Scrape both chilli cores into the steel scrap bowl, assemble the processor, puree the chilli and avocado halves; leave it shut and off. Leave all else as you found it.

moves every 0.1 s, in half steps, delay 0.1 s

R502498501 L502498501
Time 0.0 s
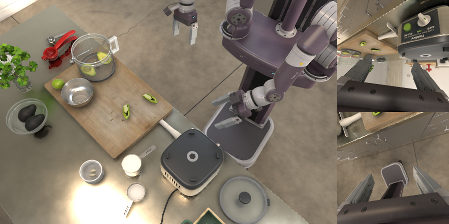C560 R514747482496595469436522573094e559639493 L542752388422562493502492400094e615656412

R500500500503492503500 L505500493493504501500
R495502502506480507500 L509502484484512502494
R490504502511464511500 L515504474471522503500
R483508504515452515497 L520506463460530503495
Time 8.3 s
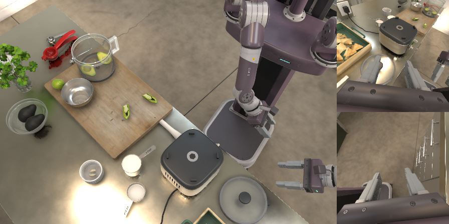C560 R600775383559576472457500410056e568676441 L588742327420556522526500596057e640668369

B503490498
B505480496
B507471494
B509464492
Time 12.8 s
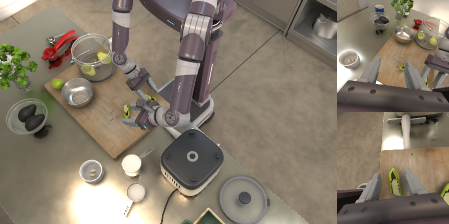C560 R478782428553576462442500419056e457685492 L460742384425556535542500591057e519668417

R506502500498496499496
R507502499
R507502499498498499497
R507504499
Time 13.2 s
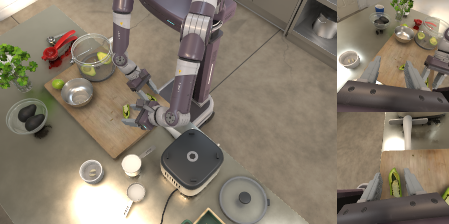C560 R479783427554575463443500418049e458686492 L460742384425556535542500591057e519668417

R507504499500500500497
R505504498
R505502498
R505504498499500502497
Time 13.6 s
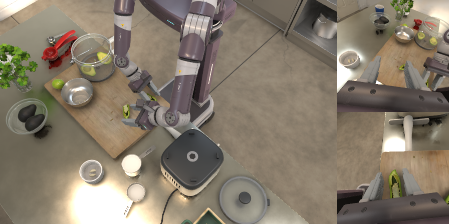C560 R481785426554575463444500417046e458688491 L460742384425556535542500591057e519668417

R504506502
R501508503500500500497
R500510504
R500510504
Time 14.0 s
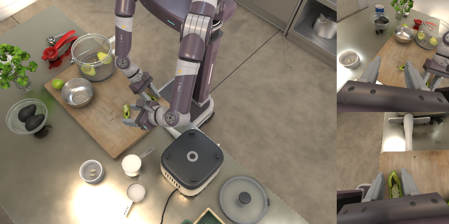C560 R481786425554576463444500417040e459689490 L460742384425556535542500591057e519668417

R501510503
R501510503
R501498503
hold
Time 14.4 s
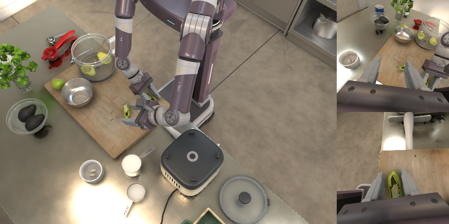C560 R481788426554575463444500417040e459691490 L460742385425556535542500591057e519668417

R499498502
hold
hold
hold
R501496503
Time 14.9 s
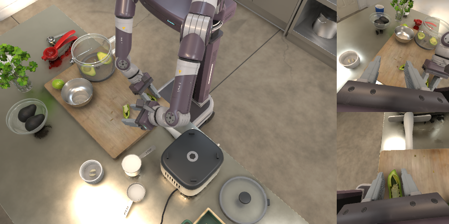C560 R481788426554575463444500417040e459690490 L460742384425556535542500591057e519668417

R501496503500500500497
hold
R498496504498500499497
hold
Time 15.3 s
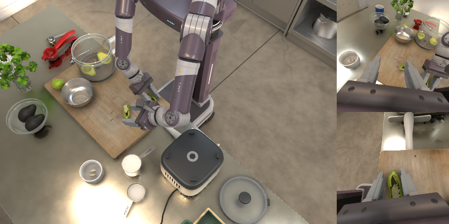C560 R481787426554575463444500417035e459690490 L460742384425556535542500591057e519668417

R501498503500500500497
hold
R501498503500500500497
hold
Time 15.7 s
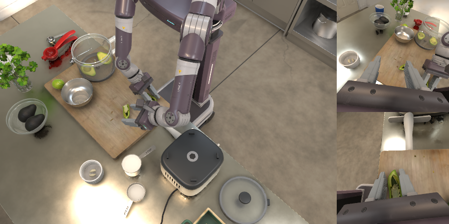C560 R481787425554575463444500417029e459690490 L460742384425556535542500591057e519668417

R498498504500500500497
hold
hold
R501498503
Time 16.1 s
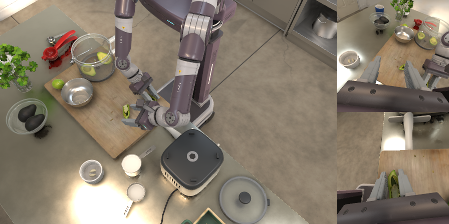C560 R481787426554575463444500417027e459690490 L460742384425556535542500591057e519668417

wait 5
R500498504
hold
hold
R498476504
R490454502
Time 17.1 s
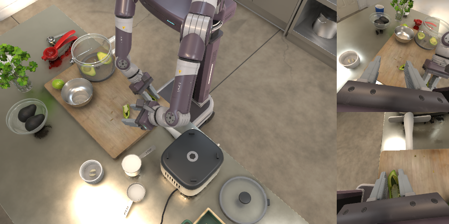C560 R481787426554575463444500417027e459690490 L460742384425556535542500591057e519668417

R460452496500504500500
R430464490500506500500 L497498507
R410468488500508500500 L481504520500504500500
R404468490498508499500 L462512534501510503500
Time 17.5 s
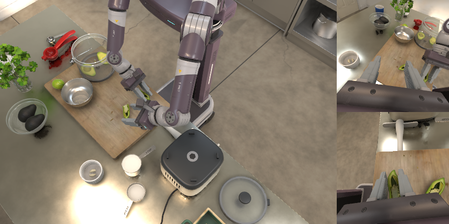C560 R471778424553575461441500419027e455683491 L460742385425556535543500591057e519668417

R404466492498508499500 L449518550501514503500
R403466494500508500500 L443520559501514503500
R404466497500508500500 L443520563503514503500
R403468498499508502500 L444522561503516503500
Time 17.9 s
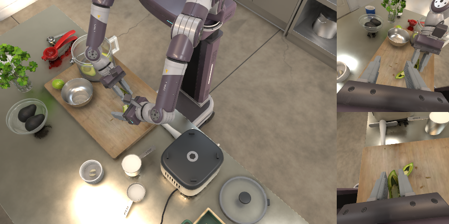C560 R450771422551575457436500423027e444681492 L448747395428554543551500586057e512671419

R402472500499508502500 L444522561501516503500
R400478501500508500500 L445522564501514503500
R403490505500508500500 L446522566503514503500
R408500507500508500500 L446520566502516505500
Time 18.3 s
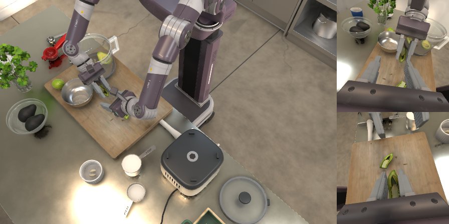C560 R428766422548575455432500427027e434681494 L436752408432552552561499579057e503675422

R426508506499508502500 L449520565500516504500
R448514506499506502500 L453520565501514503500
R475508503 L460516559503512503500
R493502501 L469512548503510503500
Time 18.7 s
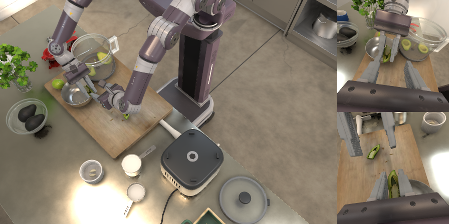C560 R414769423546575453429500430027e425687495 L425757422437549560569500572057e494680426

R502498501500502500500 L485506526
L496500509
hold
hold
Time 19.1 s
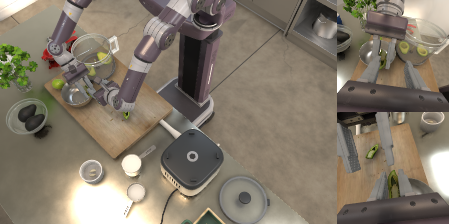C560 R413769423546575452428500431027e425688495 L422758426439548563572500570057e491683428

hold
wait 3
R504498502 L504498502
hold
L502498501
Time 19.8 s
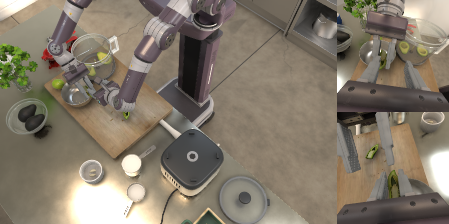C560 R414769423546575452428500431027e425688495 L422758426439548563572500570057e491683428

hold
hold
L495512513
L487526525498502499500
L486528529
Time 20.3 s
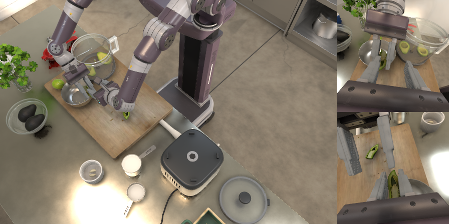C560 R414769423546575452428500431027e425688495 L421760427439548563572500570057e490684428

L486524524
L488520519
L489514517
L489510517
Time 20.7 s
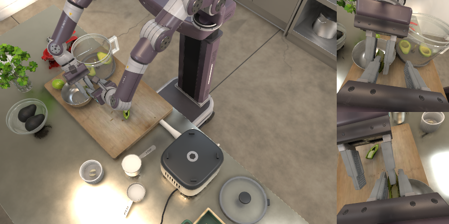C560 R413769423546575452428500431027e425688495 L418765432440549563572500569057e488688430

L488508519
L484506522
L482504523
L483502521
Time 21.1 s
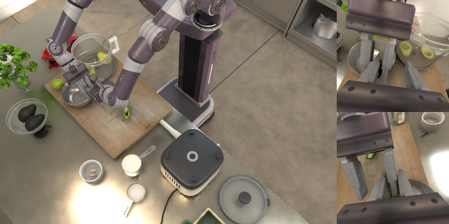C560 R414769423546575452428500431027e425688495 L414767435440549563572500569057e486690432

L483502521
L483502521
L485502520
L491500516
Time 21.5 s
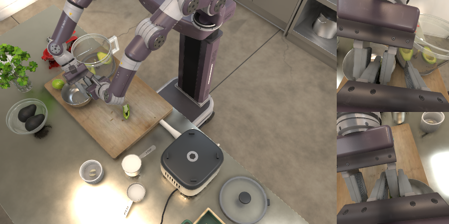C560 R413769423546575452428500431027e425688495 L410768439440549563572500569057e483691435

L500496504
L513484490
L524470478
L532464470
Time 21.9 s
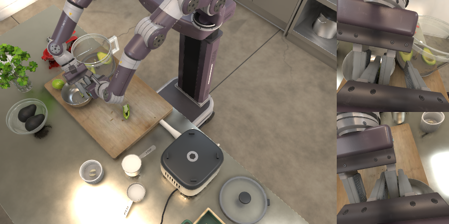C560 R413769423546575452428500431027e425688495 L411766439440549563572500569057e483690435

L536464465
L546470457
L554476449
L549482451
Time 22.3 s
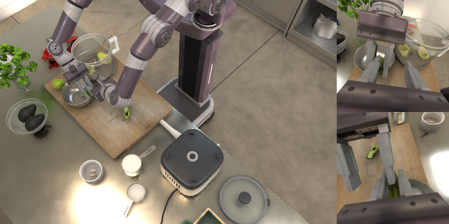C560 R414769423546575452428500431027e425688495 L420760430439549563572500569057e488684431

L540486462
L524492480
hold
hold
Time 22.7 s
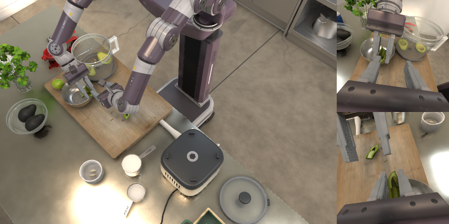C560 R414769423546575452428500431027e425688495 L426758423439549563572500569057e493682426

hold
hold
R500472511501500507500 L513492484500496500500
R498446521503500514500 L528484464498490499500
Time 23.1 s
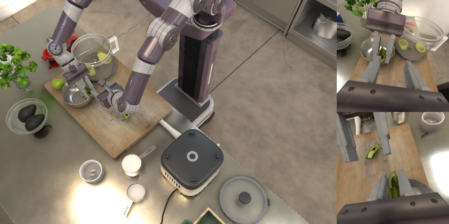C560 R413768423545575452428500431027e425688495 L426758423440549563572500569057e493682426

R498426536507498520500 L545476445497486497500
R495420552509498525500 L555472432497482497500
R492422570512498529500 L562470424497480497500
R492434586513498531500 L565470421497480497500
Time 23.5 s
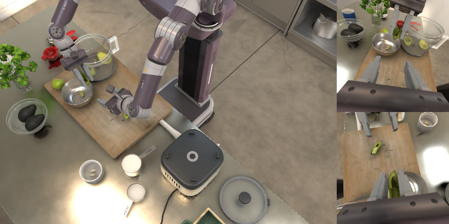C560 R412751434530585457429490430027e432664503 L438752408433551553562500578057e503676422

R492452596514498534500 L568470420497480497500
R491470605514498534500e547434563 L571470423498478495500
R492490607513498536500e548452561 L567470428498478495500
R495504604515498537500 L564472436495482496500
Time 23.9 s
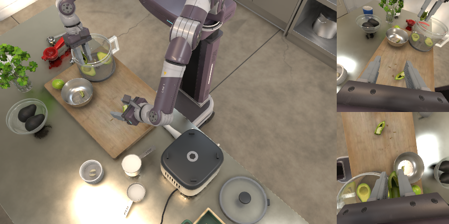C560 R410744452511592463433479429027e440651513 L451747393427553543551499586057e511673418

R498514584515498532500 L552478448497486497500
R498520558512500524500 L537486463499490497500
R498514532507500514500 L518492482499494497500
hold
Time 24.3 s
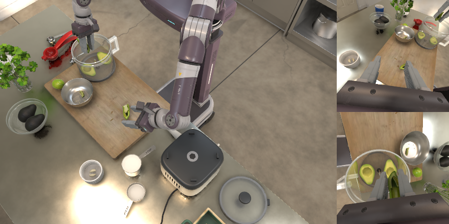C560 R410748467491595471439472426027e447645522 L461743382425555536542500591057e519670416

hold
hold
hold
L501498503
